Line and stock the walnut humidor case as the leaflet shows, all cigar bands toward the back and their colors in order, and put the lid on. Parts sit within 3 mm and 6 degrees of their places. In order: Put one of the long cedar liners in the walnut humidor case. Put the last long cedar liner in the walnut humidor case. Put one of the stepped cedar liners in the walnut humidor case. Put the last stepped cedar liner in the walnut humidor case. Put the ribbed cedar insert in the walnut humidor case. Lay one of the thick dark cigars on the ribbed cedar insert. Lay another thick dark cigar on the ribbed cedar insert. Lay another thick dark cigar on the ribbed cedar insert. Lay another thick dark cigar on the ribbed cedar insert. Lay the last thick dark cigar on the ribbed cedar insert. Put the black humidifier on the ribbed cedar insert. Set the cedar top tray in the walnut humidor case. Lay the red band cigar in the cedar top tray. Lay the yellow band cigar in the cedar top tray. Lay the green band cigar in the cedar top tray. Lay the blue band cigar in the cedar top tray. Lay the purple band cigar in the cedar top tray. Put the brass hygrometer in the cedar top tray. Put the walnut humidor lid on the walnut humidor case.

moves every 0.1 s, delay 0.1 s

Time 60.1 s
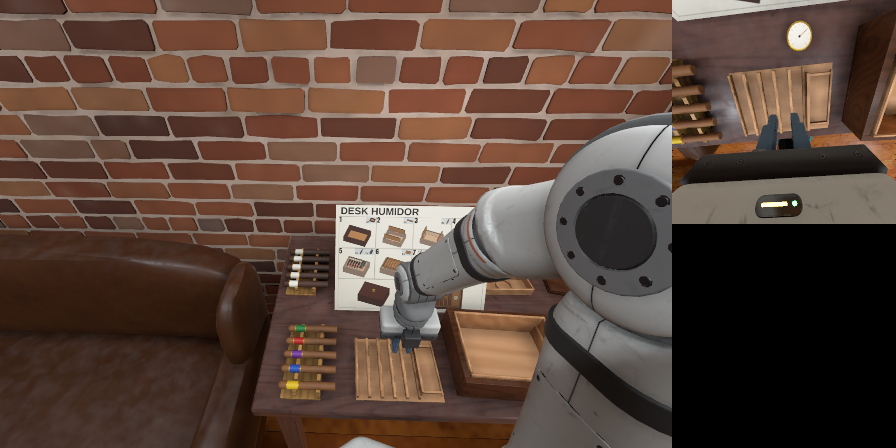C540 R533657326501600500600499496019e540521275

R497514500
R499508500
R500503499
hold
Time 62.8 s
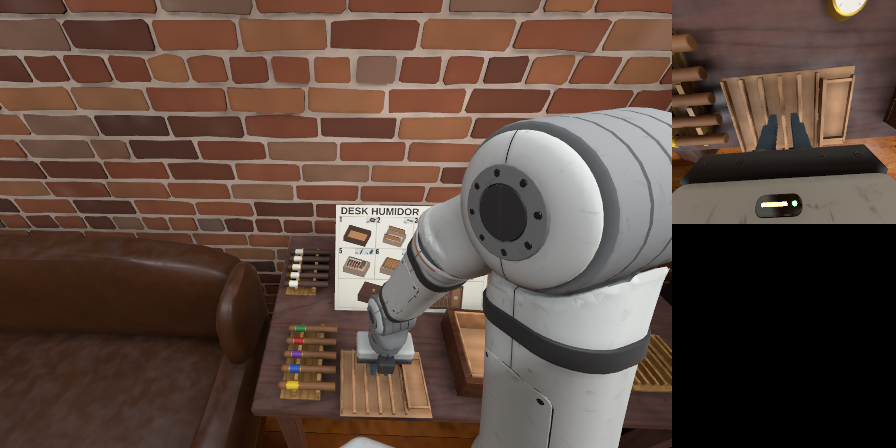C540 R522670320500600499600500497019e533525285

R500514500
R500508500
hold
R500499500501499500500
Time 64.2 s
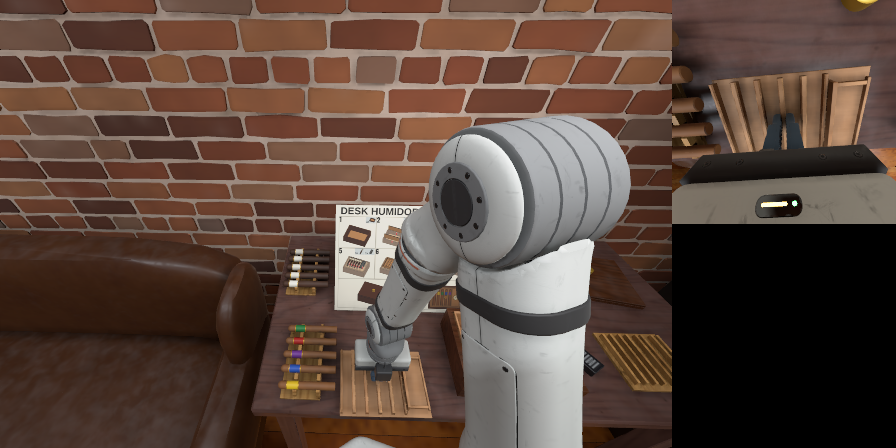C540 R522676320500600500600500498006e531529292

R500464499
R501456500
R505457501
R511463503
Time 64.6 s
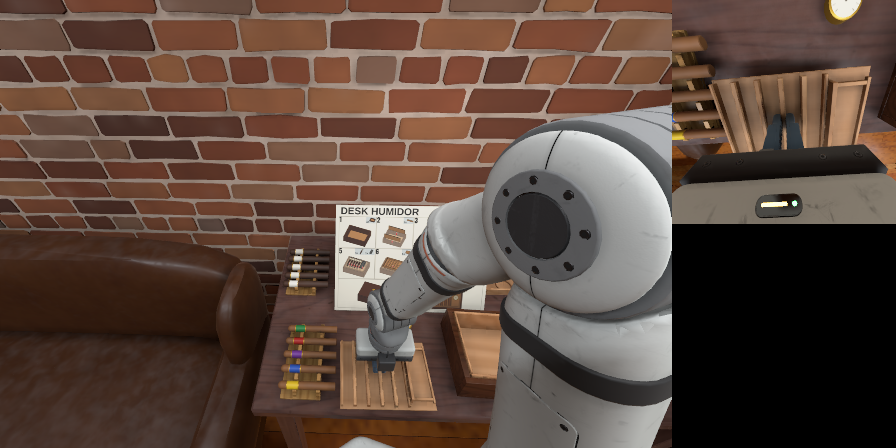C540 R522662320500600500600500498006e536522276

R521474505
R532485507500501500500
R542494510
R550500512500501499500
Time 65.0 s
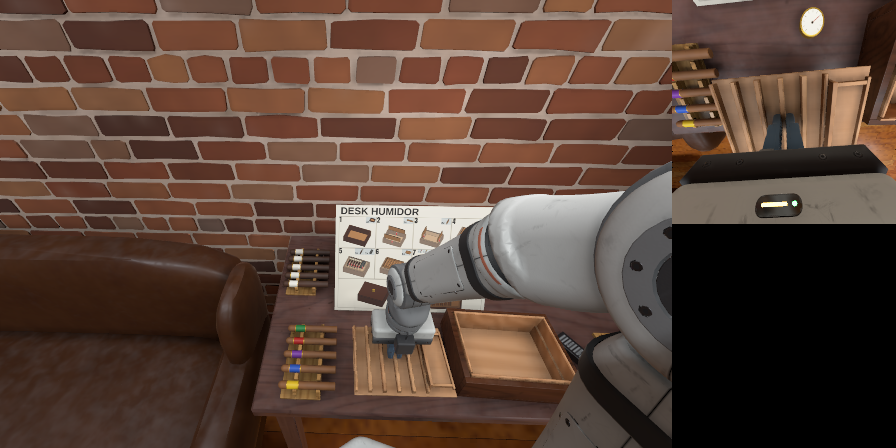C540 R531650322499600500600501497006e541519264

R553502512
R554502512500502499500
R554502512
R554502512500501499500
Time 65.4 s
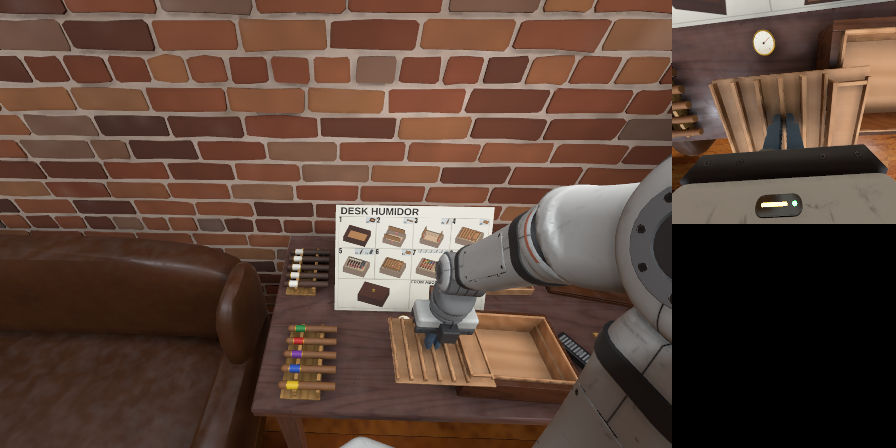C540 R553650327499600500600501495006e546520268

R554502512500501499500
R554502512
R553502512500501499500
R549502512
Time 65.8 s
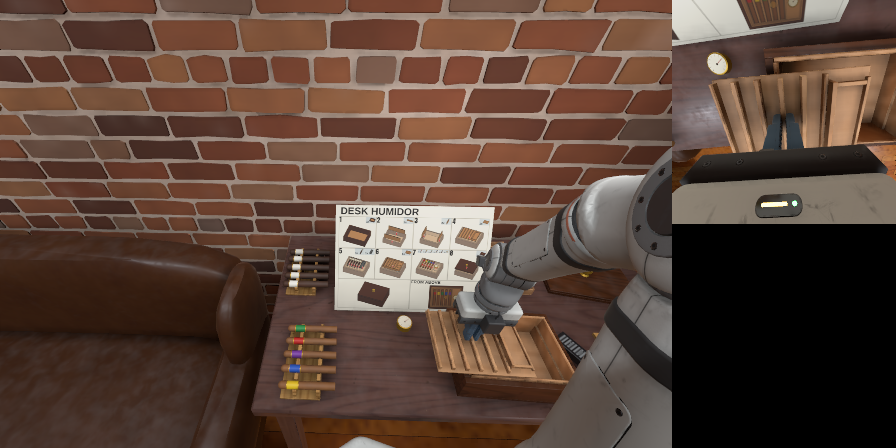C540 R576651332499600500600501494006e554522275

R539502509500501499500
R528502506
R517501504
R510500503
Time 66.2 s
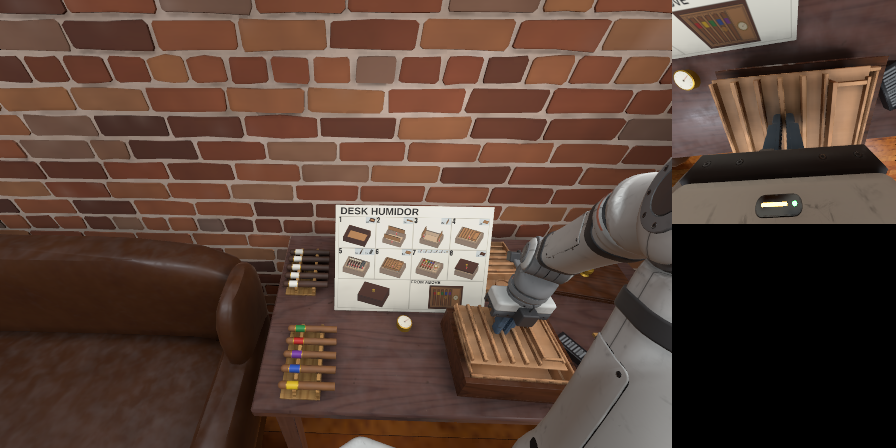C540 R593652336499600500600501492006e562525280

R504500501
hold
R500500500
hold
hold
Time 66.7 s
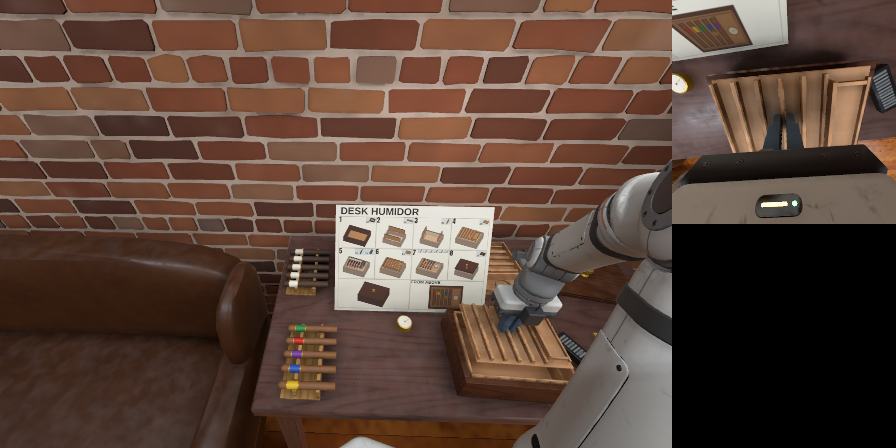C540 R595652336500600500600500492006e563525281

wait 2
R500503495
R500506490
R500507490
R499508493
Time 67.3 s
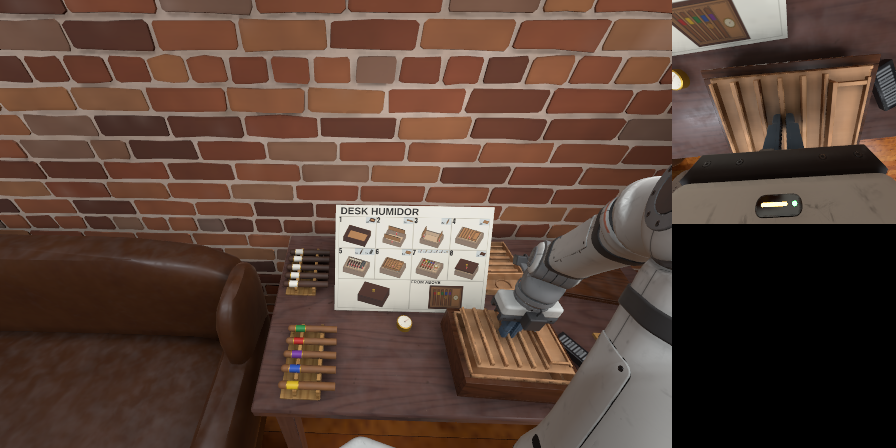C540 R595654334500600500600500492006e564525281

R499510497
R500511499500500501500
R500513500500500504500
R499514500501500505500
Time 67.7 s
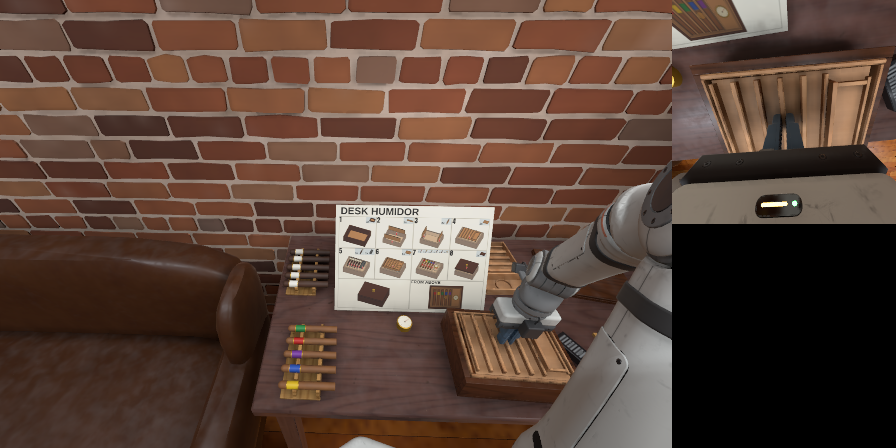C540 R595658332498600500600502492006e565526282

R499512500
R500509500500500501500
R501507500
R502507500
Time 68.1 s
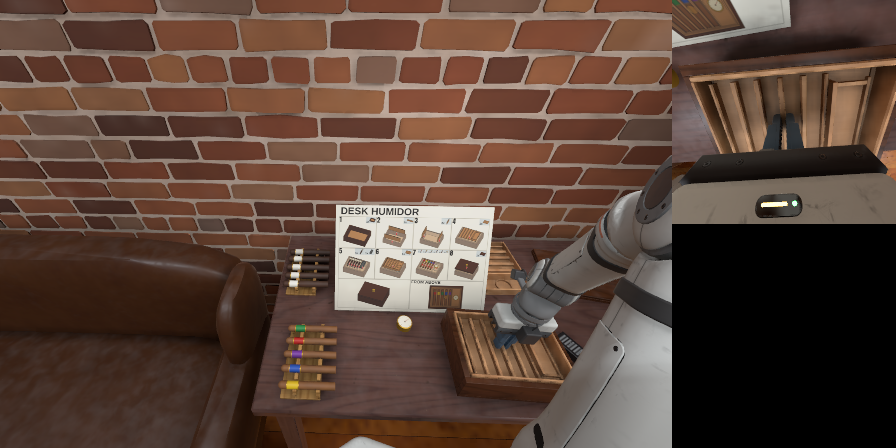C540 R595663333494600501600506492006e569529286

R501507500
R500508500500500498500
R499510500500500497500
R499511500500500496500
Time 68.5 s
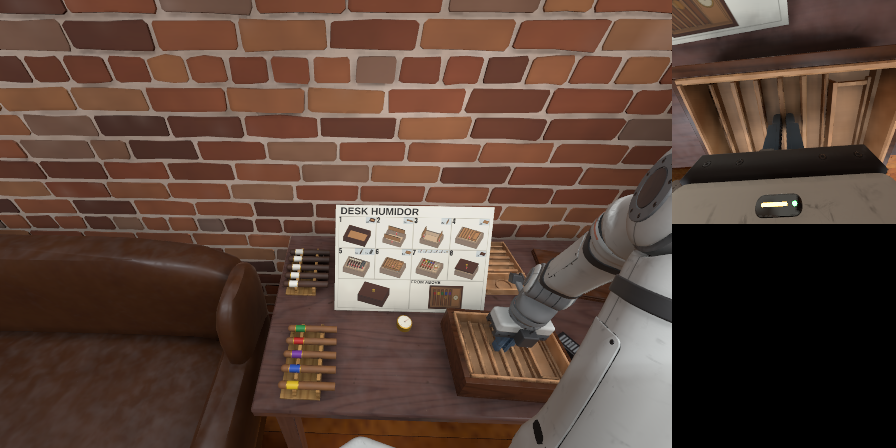C540 R596667333496600501600504492006e570530289

R500509500500500497500
R500507500500500498500
R500505499
R500503499500500499500
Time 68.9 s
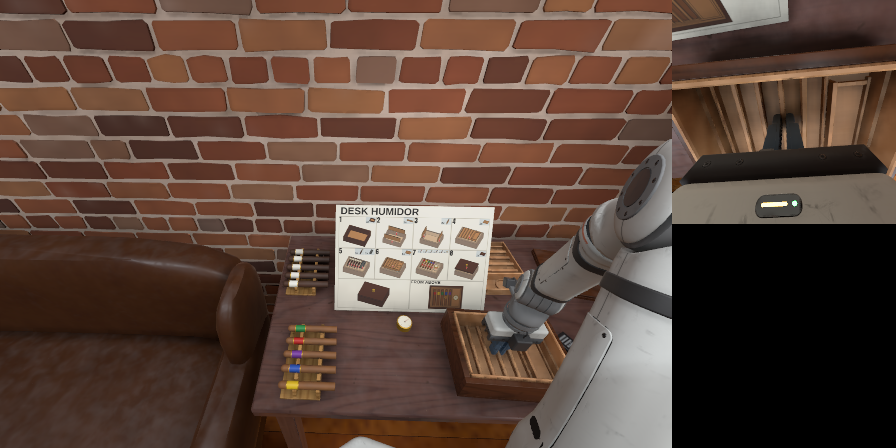C540 R595671333500600501600500492006e571532292

R500502500
hold
R500500500500500500500
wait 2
R500500500500500500510
R500500500500500500509
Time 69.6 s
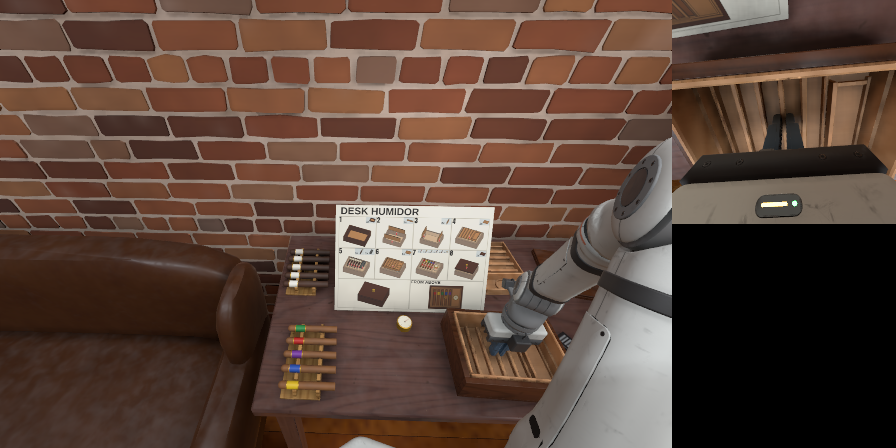C540 R595672332500600500600500492006e571532292

hold
hold
hold
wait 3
R500488500
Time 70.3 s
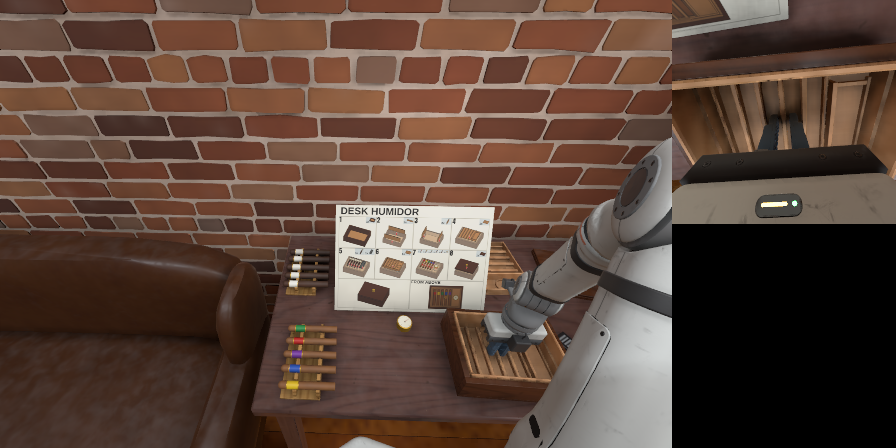C540 R595672332500600500600500492015e571532292

R500475500
R500463499
R499459500
R494466501500498500500
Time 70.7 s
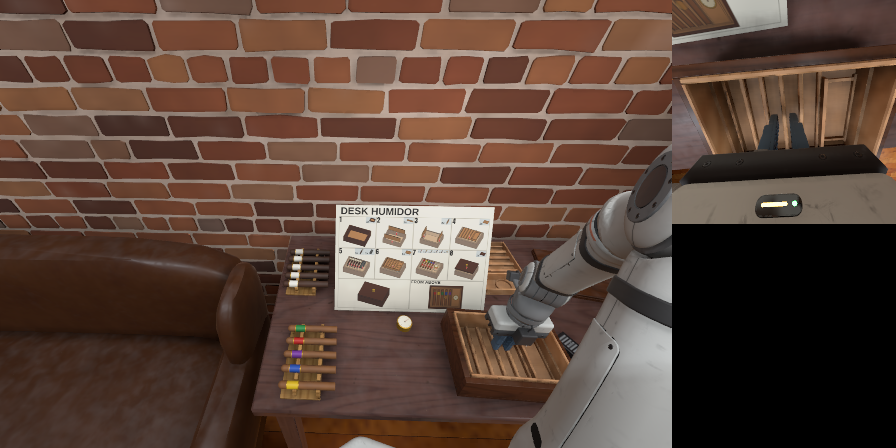C540 R595662332500600500600500492015e567528286

R487477503500495499509
R476489505500491498500
R465496507501486497500
R455500509501483497500
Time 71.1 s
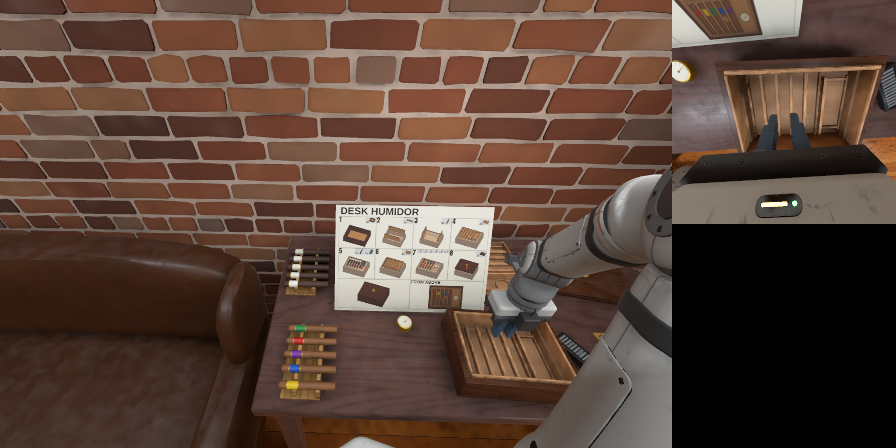C540 R590651334502600501600498500022e559524278

R450501510501481496500
R448502511502480496500
R447501512502479496500
R447501512502479497500
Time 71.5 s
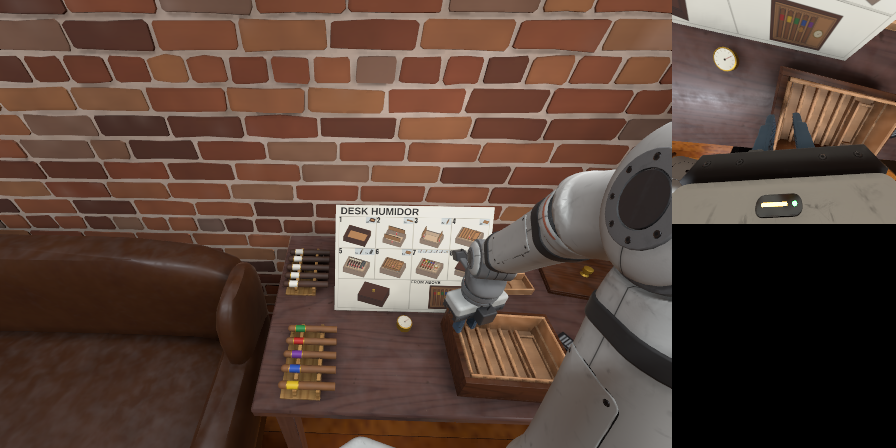C540 R569652338508600504596491527024e551522277

R447501514502480497500
R447501516502480497500
R447502518502480497500
R448502519503480497500
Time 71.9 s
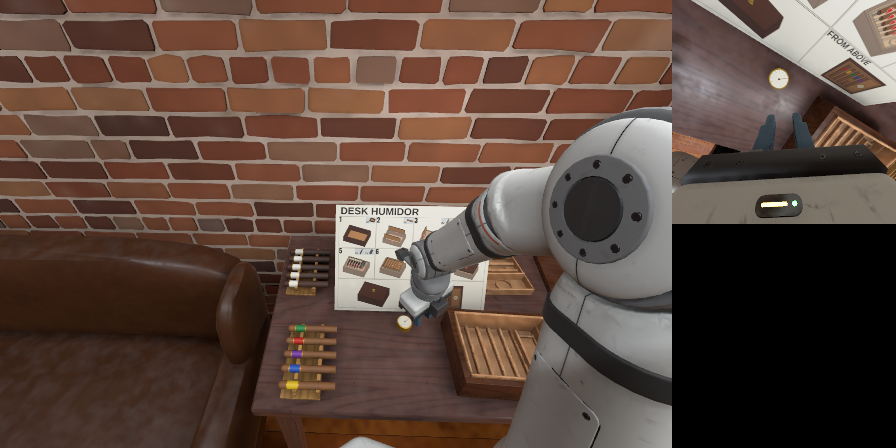C540 R546652344512599510582485555024e542522279

R449501520503480498500
R449501522503481498500
R449501525503481498500
R449502526503481499500
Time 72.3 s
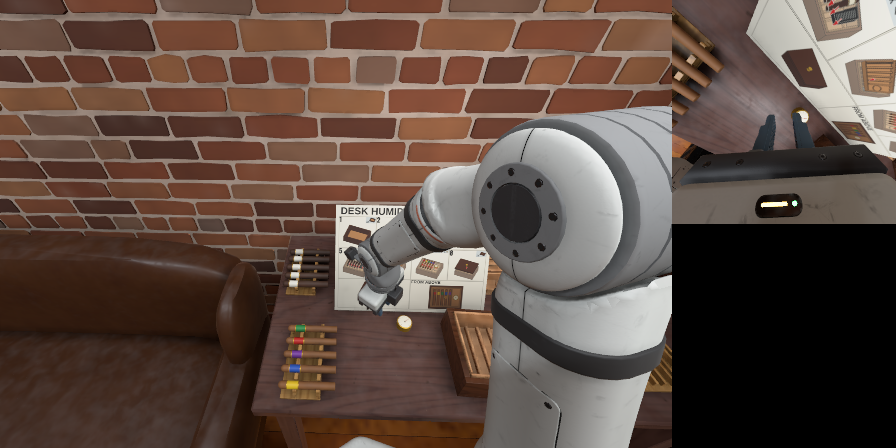C540 R523652352513598517562479576024e534525284

R450501526504481499500
R450501527504481499500
R450501527504481499500
R450501528504482499500
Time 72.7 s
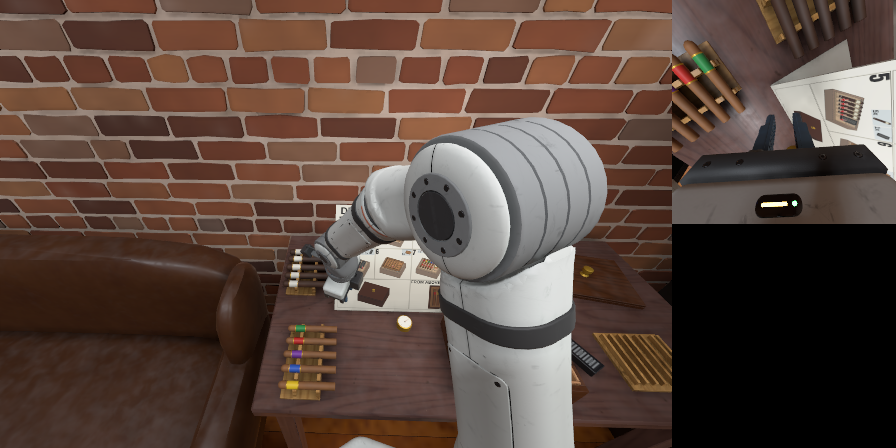C540 R501653363510596525538473589024e524529291

R452501527504482499500
R457503524504484499500
R465505521503487499500
R477510517502491500500
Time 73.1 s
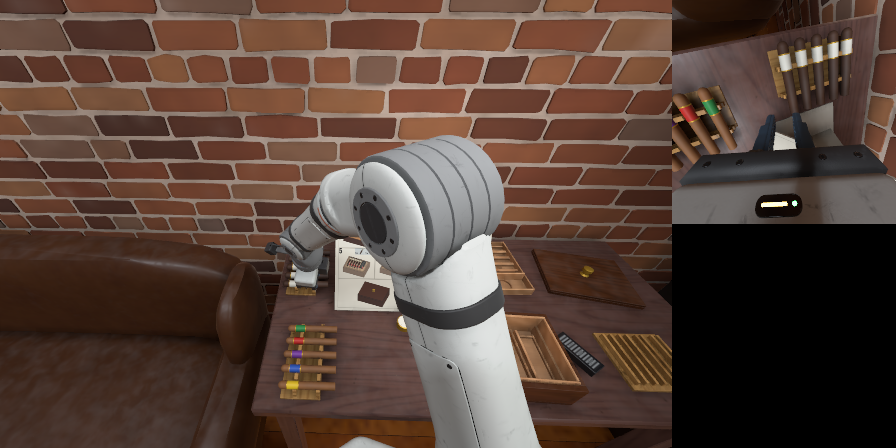C540 R481654374504595532513468594024e515535297

R488515513501495500500
R496513508
R499508504
hold
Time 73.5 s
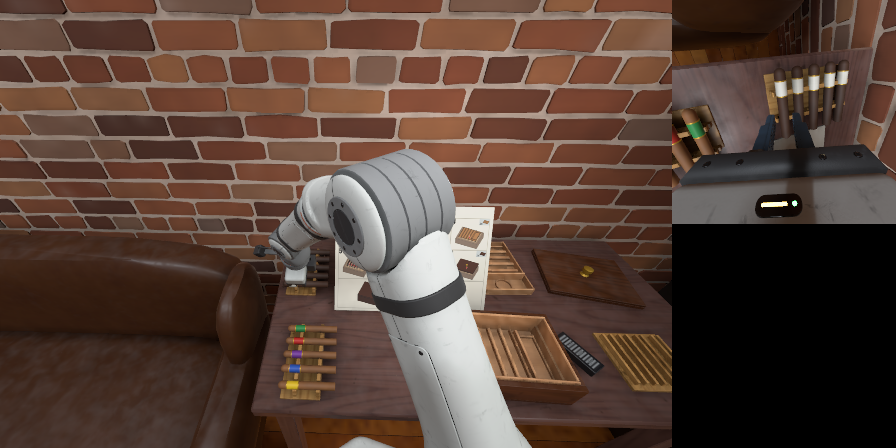C540 R474659380502594534504466594024e510541303

hold
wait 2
R500500500500499500500
hold
hold
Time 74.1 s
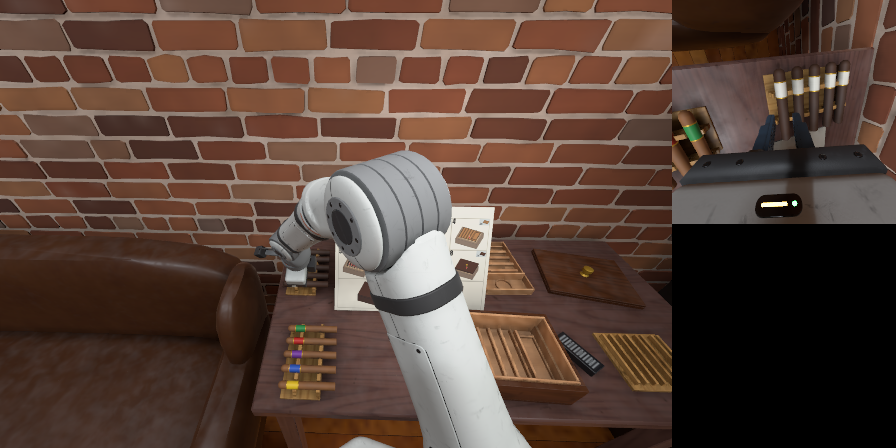C540 R474660380502594534504466594024e510541303

R501507502
R501515504500499500500
R501518505
R500516505
